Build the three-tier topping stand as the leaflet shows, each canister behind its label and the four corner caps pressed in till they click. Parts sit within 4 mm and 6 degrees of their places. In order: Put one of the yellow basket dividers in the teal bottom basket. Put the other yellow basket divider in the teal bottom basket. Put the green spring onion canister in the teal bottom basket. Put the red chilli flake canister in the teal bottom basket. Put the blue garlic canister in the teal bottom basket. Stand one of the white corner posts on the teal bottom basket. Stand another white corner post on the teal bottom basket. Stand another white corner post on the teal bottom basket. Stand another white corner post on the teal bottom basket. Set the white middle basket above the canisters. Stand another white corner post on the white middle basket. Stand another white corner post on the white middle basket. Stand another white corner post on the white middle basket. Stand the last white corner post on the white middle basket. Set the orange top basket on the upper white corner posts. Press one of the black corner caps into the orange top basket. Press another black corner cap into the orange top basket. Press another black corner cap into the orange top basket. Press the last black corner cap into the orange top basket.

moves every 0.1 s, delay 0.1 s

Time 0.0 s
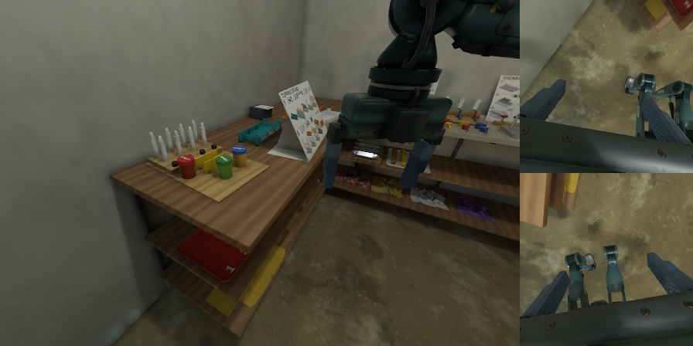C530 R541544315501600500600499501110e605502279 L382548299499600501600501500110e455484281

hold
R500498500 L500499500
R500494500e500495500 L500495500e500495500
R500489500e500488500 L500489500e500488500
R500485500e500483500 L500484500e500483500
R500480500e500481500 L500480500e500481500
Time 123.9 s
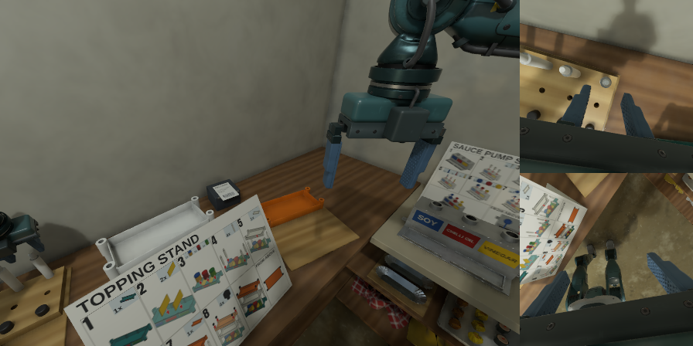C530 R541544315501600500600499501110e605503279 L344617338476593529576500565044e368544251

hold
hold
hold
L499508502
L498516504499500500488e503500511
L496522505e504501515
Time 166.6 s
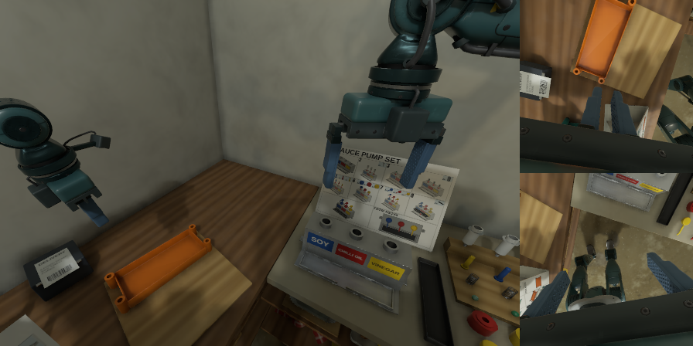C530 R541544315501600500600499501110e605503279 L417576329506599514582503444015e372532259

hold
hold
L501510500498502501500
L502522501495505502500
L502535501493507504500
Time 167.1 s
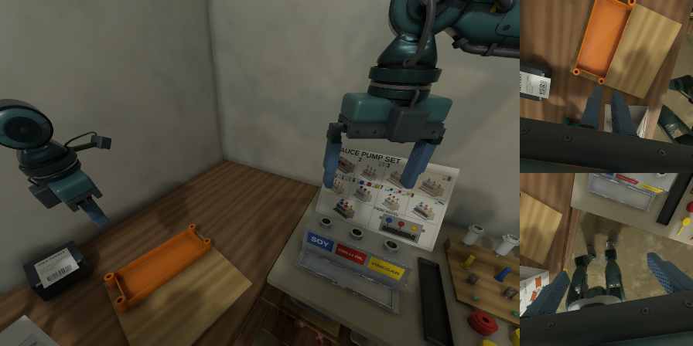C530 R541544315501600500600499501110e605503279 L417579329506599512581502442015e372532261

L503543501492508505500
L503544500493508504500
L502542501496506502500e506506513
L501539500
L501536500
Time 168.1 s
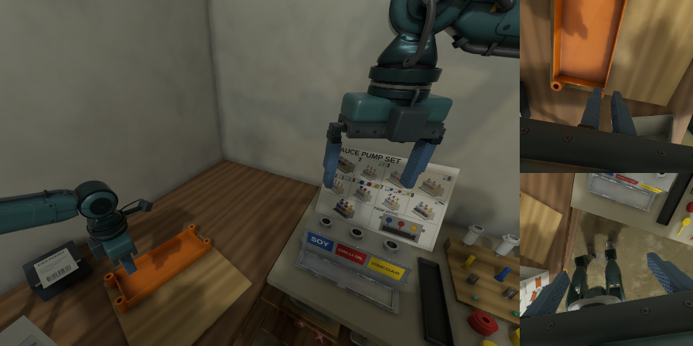C530 R541544315501600500600499501110e605503279 L418621329500600500573500432015e377542272

L500521500e503504507
L500511500
hold
L500500500
hold
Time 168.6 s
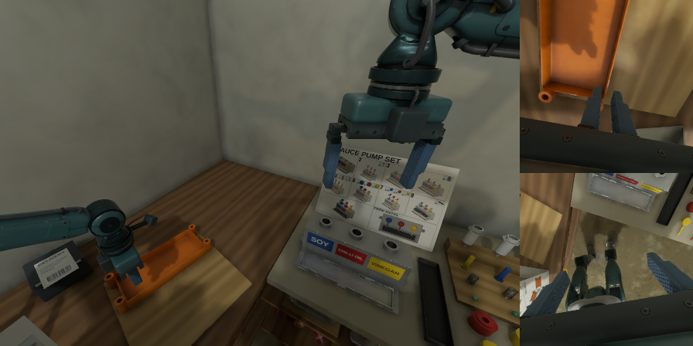C530 R541544315501600500600499501110e605503279 L418629329500600500573500432015e378544274

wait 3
L499499499
hold
L500500500
hold
hold
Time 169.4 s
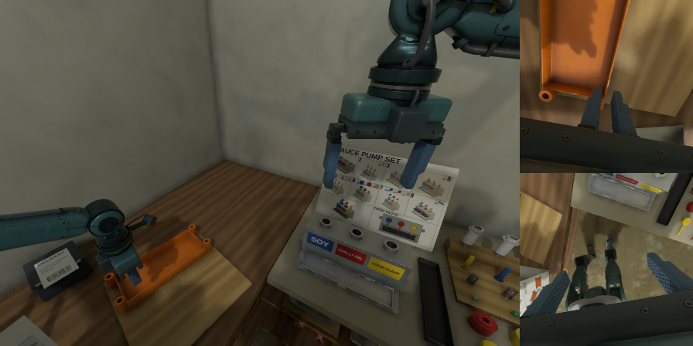C530 R541544315501600500600499501110e605503279 L418629329500600500573500432015e378544273

L507503507
L515506514
L523509523
L528511528500499500500
L527515526
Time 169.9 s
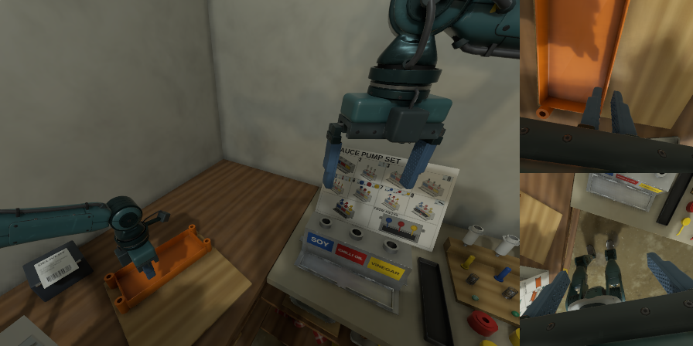C530 R541544315501600500600499501110e605503279 L427633338500600500573500432015e386546284

L521519520
L512525512500500500500
L505528505e513511510
L501525501e508510505
L500518500e505509503
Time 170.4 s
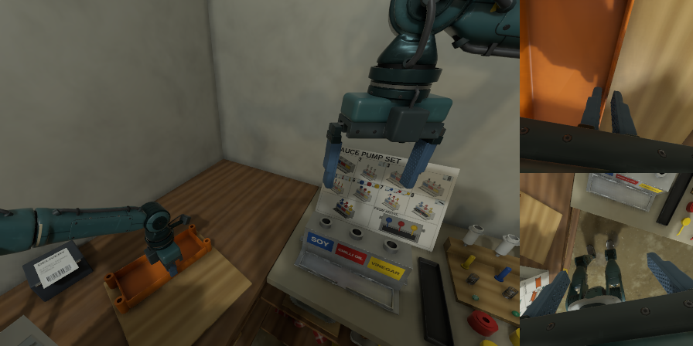C530 R541544315501600500600499501110e605503279 L434644344500600499574500432015e394551292

L499511500
hold
hold
L500499500500500500485
hold
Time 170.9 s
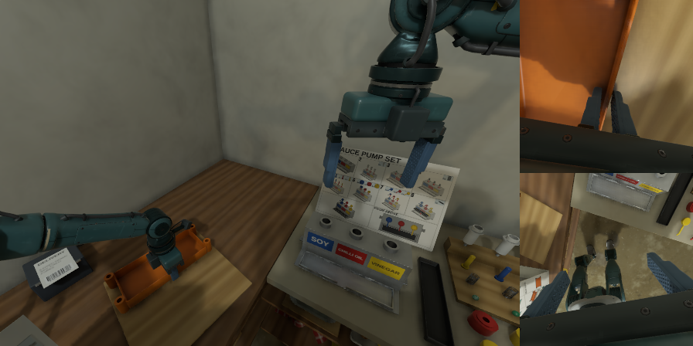C530 R541544315500600500600500501110e605503279 L433648344500600500574500432009e396554293

hold
hold
L500498500
L500488500
L500476500
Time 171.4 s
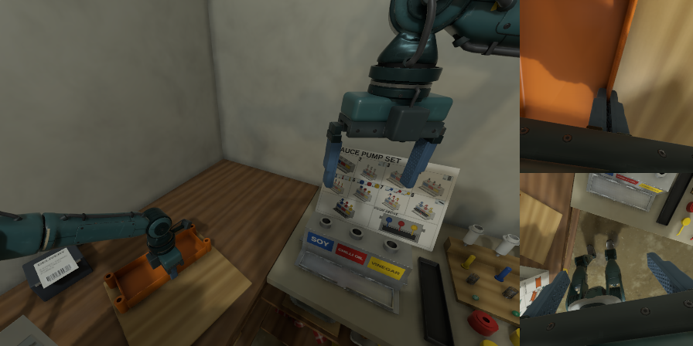C530 R541544315501600500600499501110e605503279 L433646344500600499574499432003e395553292

L500462500
L500451500
L500446501e490474493
L500447500e493475494
L500447501e494476493
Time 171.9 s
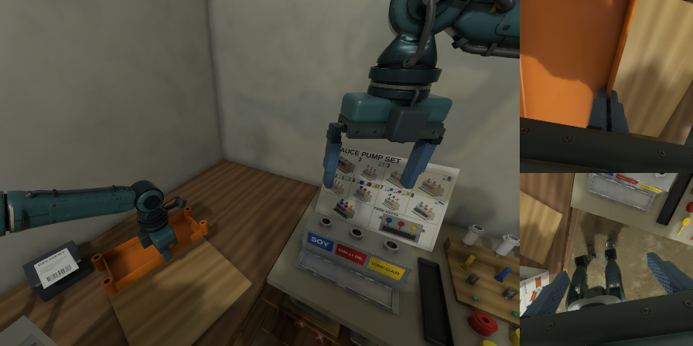C530 R541545315501600500600499501110e605503279 L433622344500600500574500432003e390542288

L499447500e495477493
L496447498
L492447497
L487450493500504500500
L482452491500509500500
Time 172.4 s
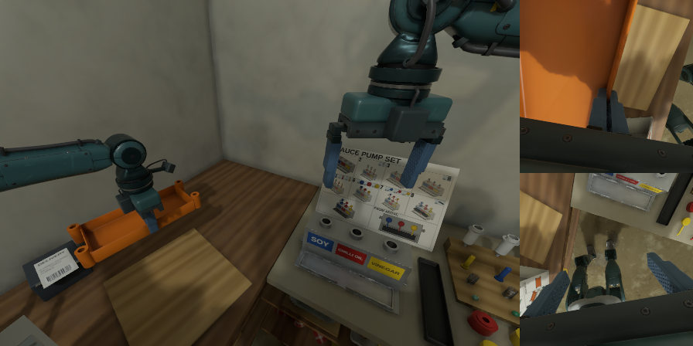C530 R541544315501600500600499501110e605503279 L430592343501600500572499430003e385531282

L477456488500513501500
L474461487500513501500e487488479
L477470488500510500500
L483480492500508500500
L492491496
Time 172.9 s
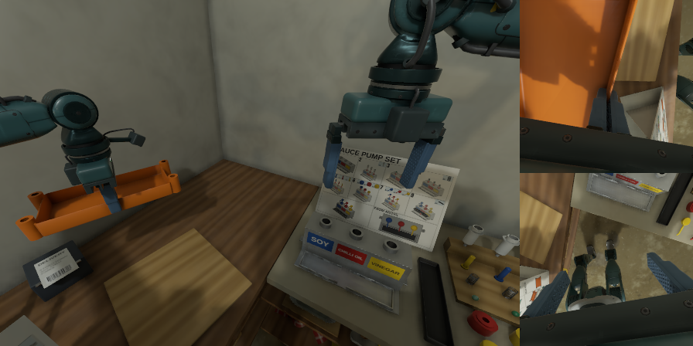C530 R541544315501600500600499501110e605503279 L418574336501600500556500417003e379526273

hold
hold
hold
B499501501
B494505510
B484512527
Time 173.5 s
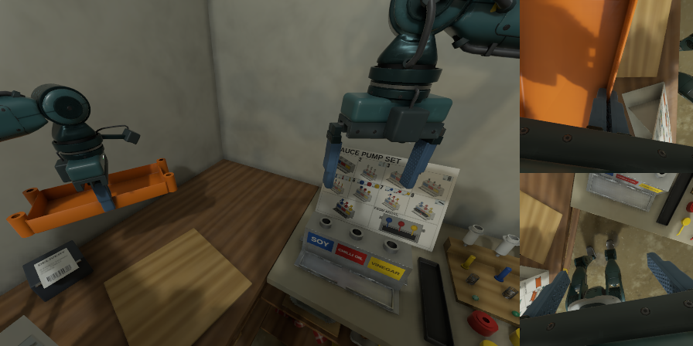C530 R541544315500600500600500501110e604503279 L418573336500600499555499417003e378526271

B473519545
L496499497501500500500 B465524556
B463525559
B466523556
B473519545
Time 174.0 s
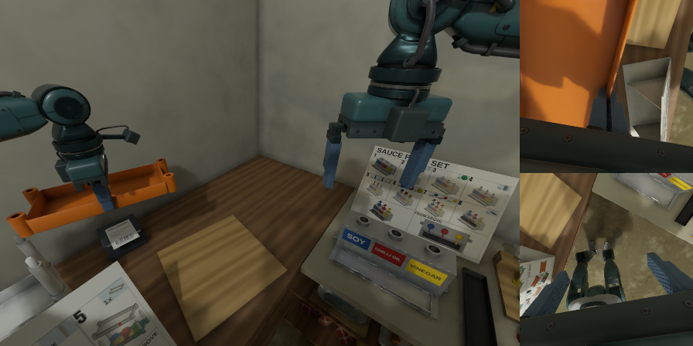C530 R541544315501600500600499501110e603503279 L418574336500600500555500417003e377527268

B484512528
B494505512
B496505510
L503499502 B490512521
B483520536
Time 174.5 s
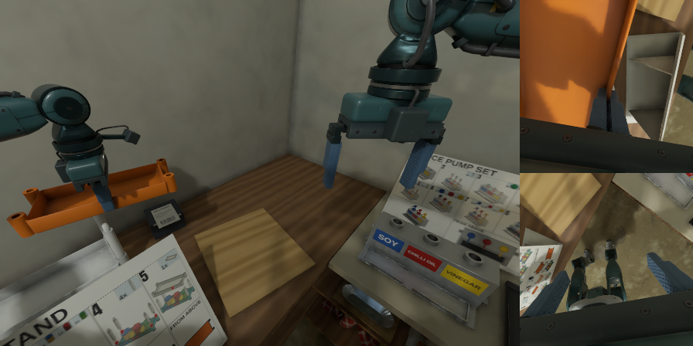C530 R541544315500600499600500501110e602503278 L418573336499600499555500416003e377526269

B478526546
B475529551
B475529551
B477526546
B482521537
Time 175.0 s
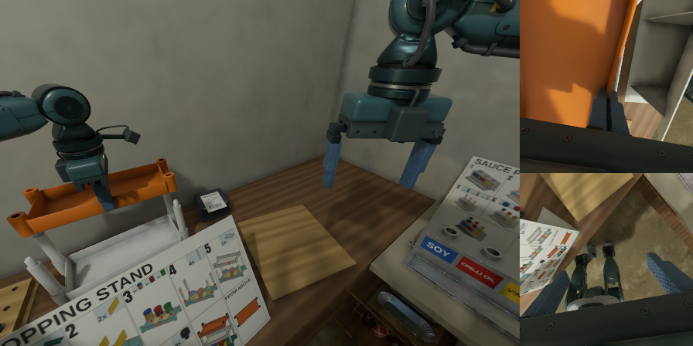C530 R541544315501600500600499501110e603503279 L418573336500600500555500417003e377526269

B488515525
B495506511
hold
hold
hold
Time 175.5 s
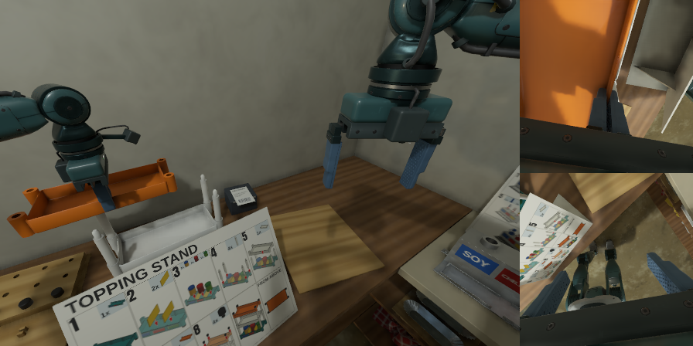C530 R541544315501600500600499501110e605503279 L418573336500600500555500416003e379526272

hold
hold
hold
hold
L511500502
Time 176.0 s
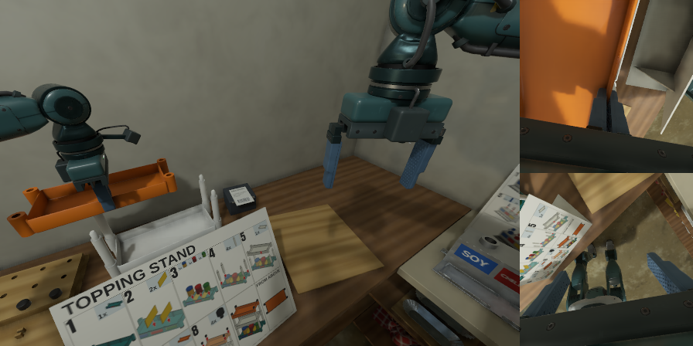C530 R541544315500600500600500501110e605503279 L418573336500600500555500417003e379526272

L522500505
L532501508
L536501509
L536500509501499500500
L534501508e519493518
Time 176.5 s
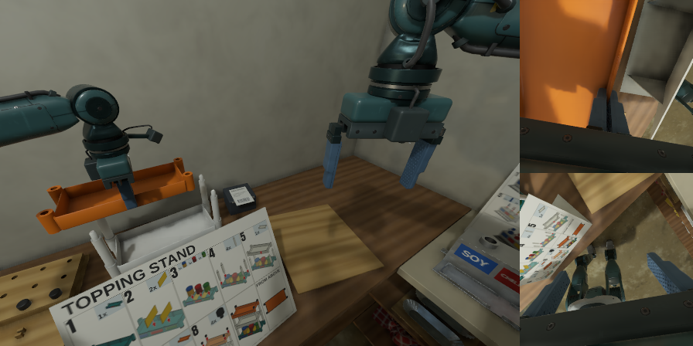C530 R541544315501600500600499501110e605503279 L430574339500600499555499417003e385525280

L525504505
L515506503
L507509502
L502511501
L500511500
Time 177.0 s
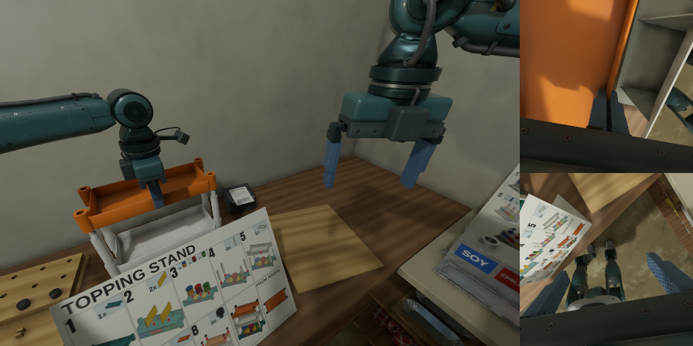C530 R541544315501600500600499501110e605503279 L442577342500600500556500417003e391524287

L499510500
L500506500
hold
hold
hold
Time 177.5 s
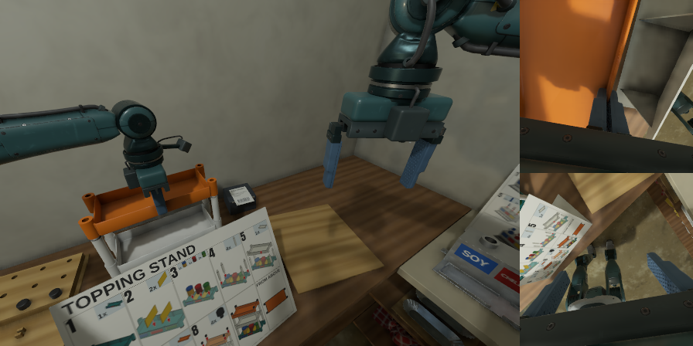C530 R541544315501600500600499501110e605503279 L442581342500600500556500417003e391526287

L500504500
L499508500500500500512
L499506499
hold
L500501500
hold
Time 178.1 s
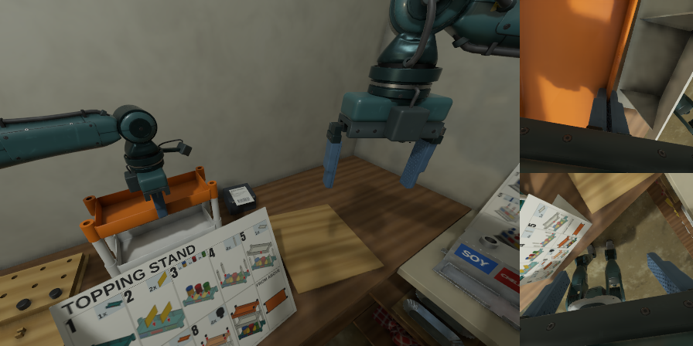C530 R541544315501600500600499501110e605503279 L442583342500600500556500417003e391527287

hold
L500498500500500500507
L500488500
L498476500501499500524
L488472498501496500500e494488490
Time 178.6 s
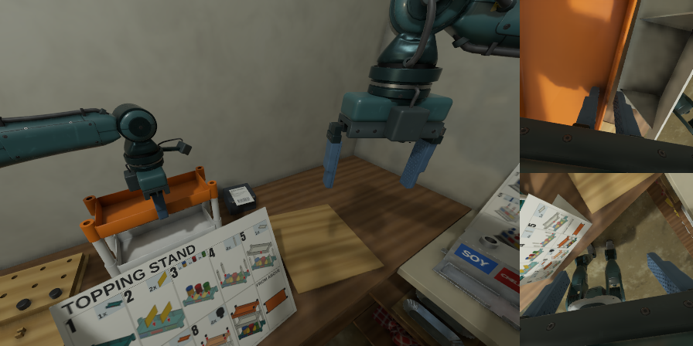C530 R541544315501600500600499501110e605503279 L442580342500600500556500417026e391525286

L476474496502492499500
L462482493504487498500
L452490492505484497500
L447495491505482497500
L447497491505482497500e475510463
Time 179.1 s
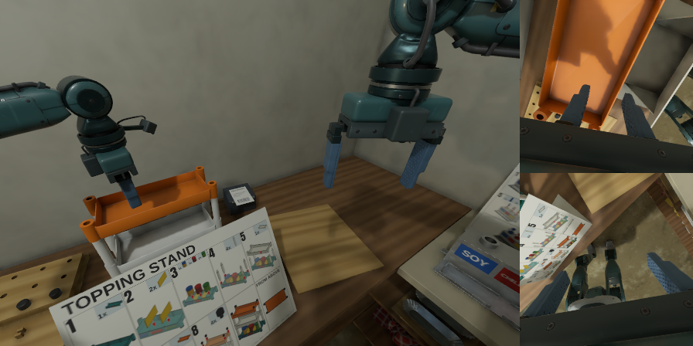C530 R541544315500600500600500501110e605503279 L423570339503600507573503431046e379526271

L447499491505482498500e478511463
L448502492505482498500e481514464
L447506492505482497500
L447509492505482497500
L448511491505482498500
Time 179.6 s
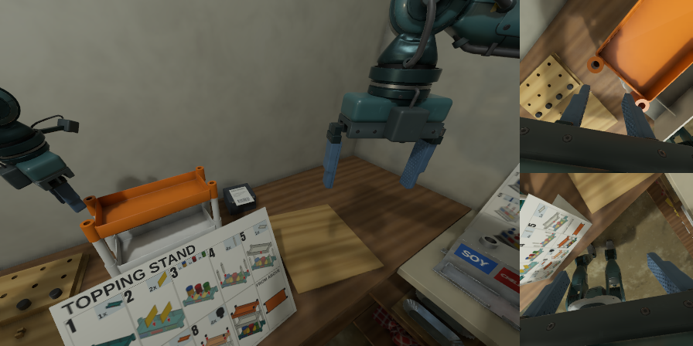C530 R541544315500600500600500501110e605503279 L394571334504598518592503460046e369534252

L448514491505482498500
L450520492505482498500
L454525493505483498500
L462530494505485498500
L470534495504489498500
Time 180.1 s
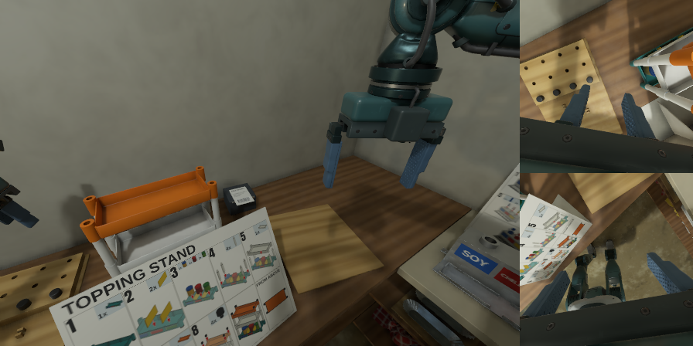C530 R541544315500600500600500501110e605503279 L367581329501596528600501493046e366542239

L480537497502494499500
L488538498
L494539499
L497539499
L499540499
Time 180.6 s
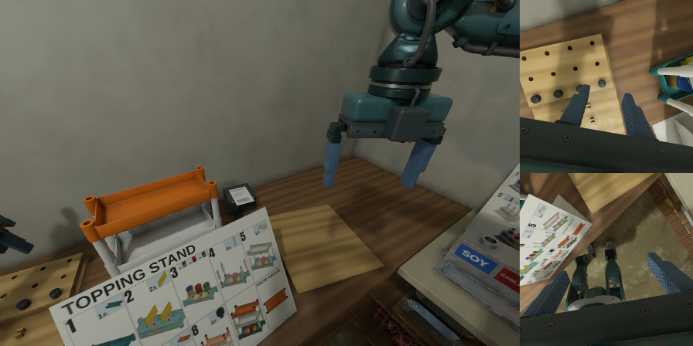C530 R541544315501600500600499501110e605503279 L359602328500595531600500501046e366544236

L500540500
L501540500
L501540500
L500539500
L500539499
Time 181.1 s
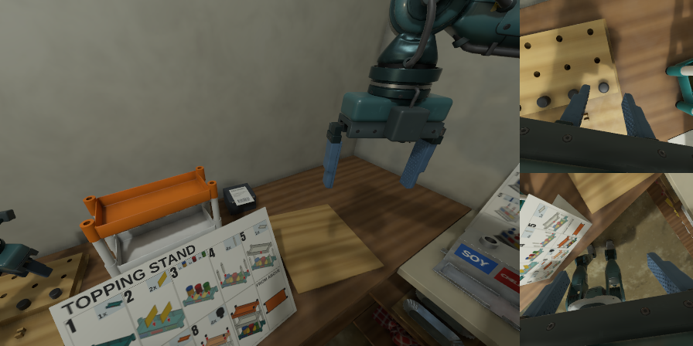C530 R541544315501600500600499501110e605503279 L359625328500595531600500501046e366545242

L500533499
L500525500
L500514500
hold
hold
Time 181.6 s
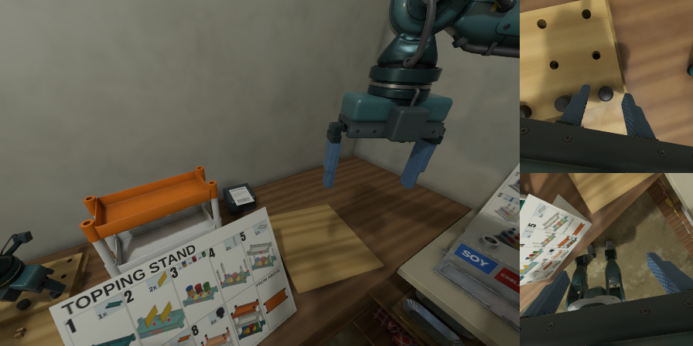C530 R541544315501600500600499501110e605503279 L359638328499595531600500501046e367547247

hold
hold
Le499496502
L501500501
hold
hold
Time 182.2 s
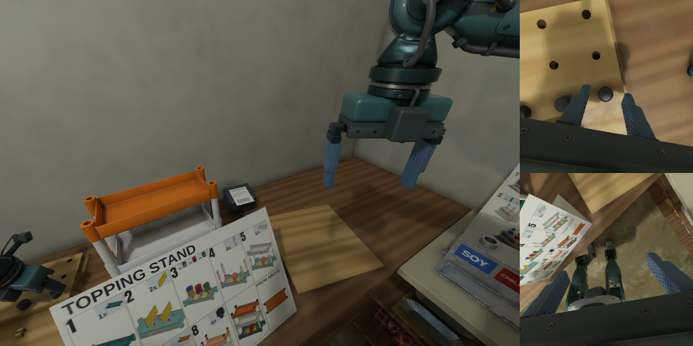C530 R541544315501600500600499501110e605503279 L359638328499595531600500501046e367546248

hold
L499506500500500500490
L499511500
L500513500
L500511500500500499500
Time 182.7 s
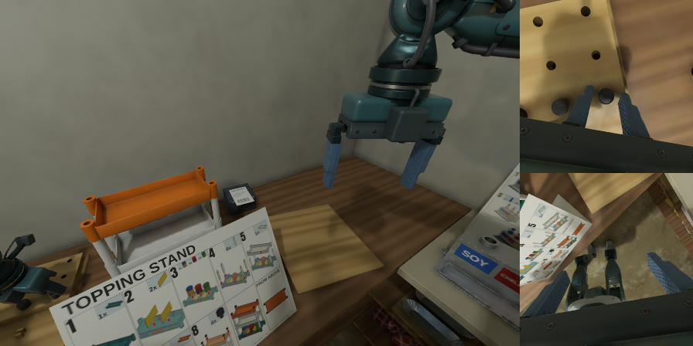C530 R541544315501600500600499501110e605503279 L359641328499595531600500501036e368547249

L500507500
L500502500
hold
L500500500500500500464
hold
hold
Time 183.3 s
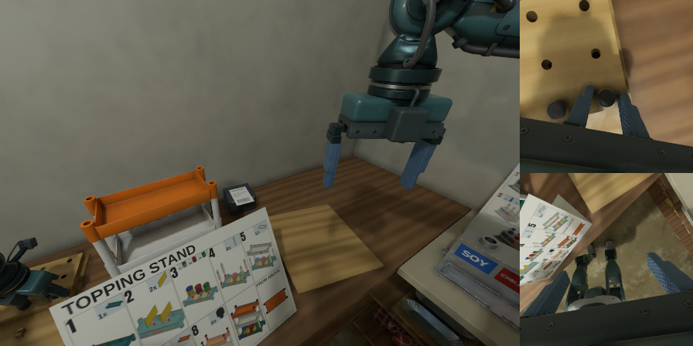C530 R541544315501600500600499501110e605503279 L359644328500595531600499501028e368547251

hold
L500498500
L500488500
L500476500
L500463501
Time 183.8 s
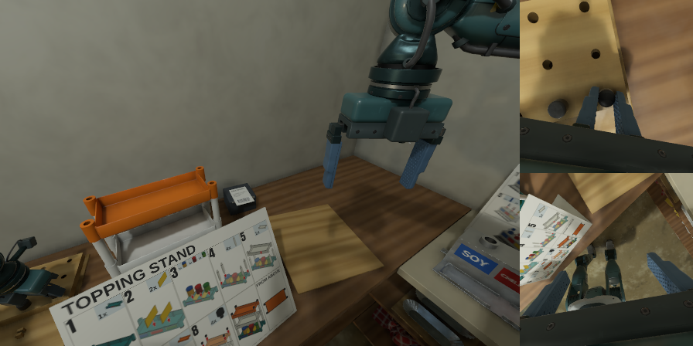C530 R541544315501600500600499501110e605503279 L359642328500595531600499501022e368547249

L501453502
L505449505
L509450508
L513452514
L518456519
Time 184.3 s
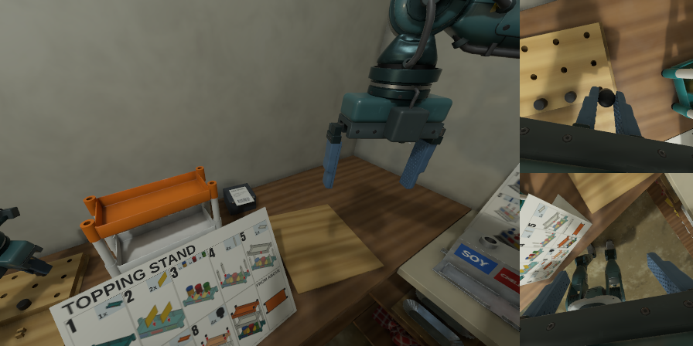C530 R541544315501600500600499501110e605503279 L362614331500595531600499501022e366544241

L523459523500500501500
L526463526
L528465528e507486527
L528466529e509483530
L530467528
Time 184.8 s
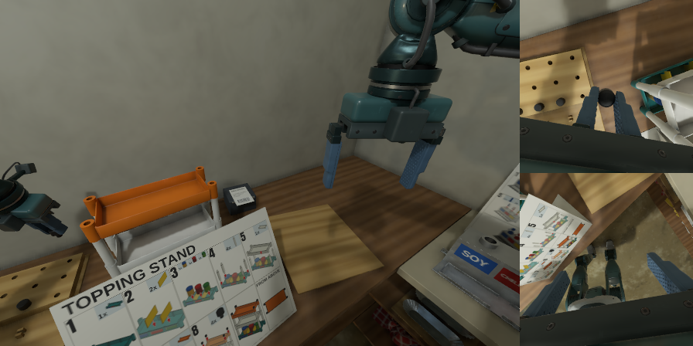C530 R541544315501600500600499501110e605503279 L375593344500595531600500501022e369538254

L531469528
L533470527
L535471527
L538474526
L540476525e522483530
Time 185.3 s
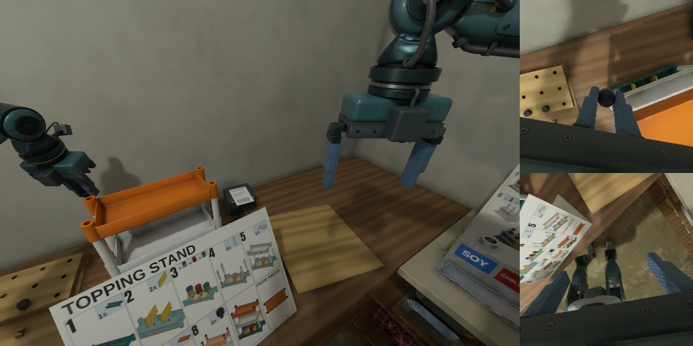C530 R541544315501600500600499501110e605503279 L393576359500595531600500501022e378530271

L542479523e523484527
L543481522e525486527
L545484520e527488526
L547487519501500500500e529489526
L548489518e530491524
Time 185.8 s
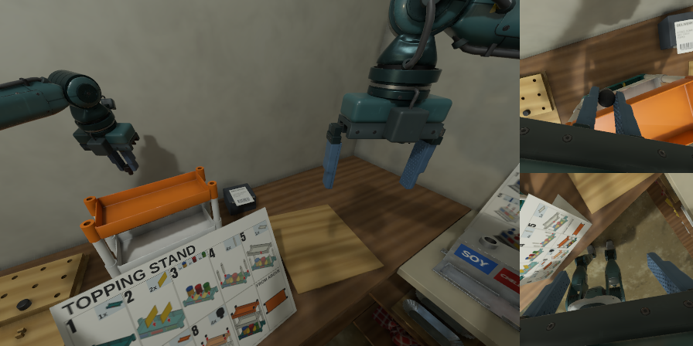C530 R541544315501600500600499501110e605503279 L414567371500595530600500501022e389523284

L549491516e532491523
L550495514
L550497514
L548500513
L544503511
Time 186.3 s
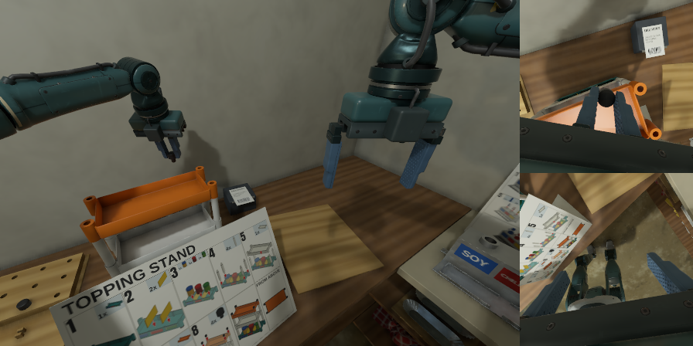C530 R541544315501600500600499501110e605503279 L444562380500595531600500501022e411519299

L529510507
L512516503
L502512501
hold
hold
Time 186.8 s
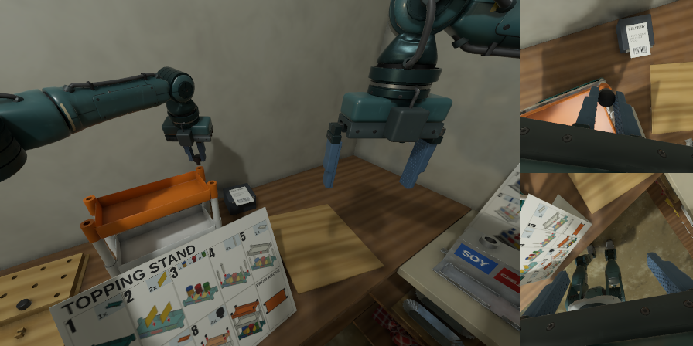C530 R541544315501600500600499501110e605503279 L455568383500595531600500501022e416522302

hold
L501502501
L501505501e502499501
L501509501e501501501
L500510500e500502502
